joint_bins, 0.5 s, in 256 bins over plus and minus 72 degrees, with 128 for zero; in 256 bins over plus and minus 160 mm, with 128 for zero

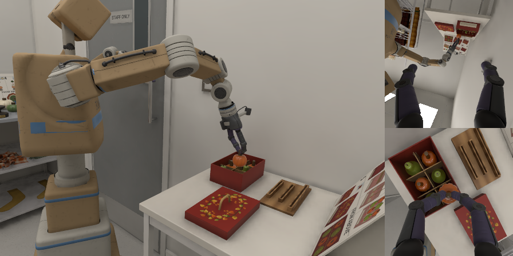R joints 113 24 -121 74 -63 5 -127, 576 -291 146, 38 -6 -92, -5 -100 4, 7, tips 0 -13 146, 0 11 146. L joints 32 83 5 118 -55 50 8, 334 265 366, 23 -91 -35, 91 32 -26, 126, tips 0 75 146, 0 -74 147. Torso joints 497. Base. Camera 45 -1024 450, 40 88 -25, 91 -40 5

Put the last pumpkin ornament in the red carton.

124 128 127 127 131 127 128 0 128 128 128 128 128 128 128 128 128 128 128 128 128 255 128 128 128 128 128 128 128 128 128 128
